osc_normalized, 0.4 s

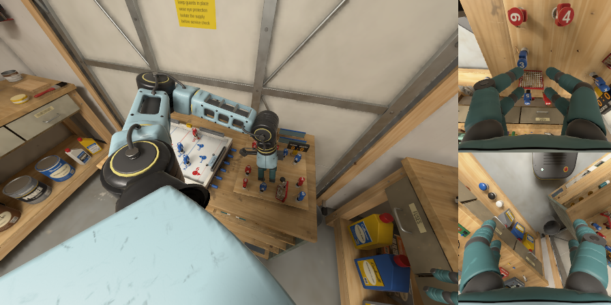R 358 -202 289, 0 0 -100, 0 100 0, 112, tips 19 -66 131, 19 66 131, -19 66 131, -19 -66 131. L 398 219 115, 14 -19 -97, 80 61 0, 32, tips 19 24 131, 19 -24 131, -19 -25 131, -19 25 131. Base. Head 53 50. Camera 99 63 602, 38 52 -77, 80 -60 0

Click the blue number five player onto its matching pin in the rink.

[0.000, -0.005, -0.001, 0.000, 0.000, 0.000, -1.00, 0.000, 0.000, 0.000, 0.000, 0.000, 0.000, 0.000, 0.000, 0.000, 0.000, 0.000, 0.000, 0.322, -0.564, -0.060, -0.054, -0.040, 0.035, 0.42, 0.000, 0.000, 0.000, 0.000, 0.000, 0.000, 0.000, 0.000, 0.000, 0.000, 0.000, 0.000, 0.000, 0.000, 0.000, 0.000, 0.000]
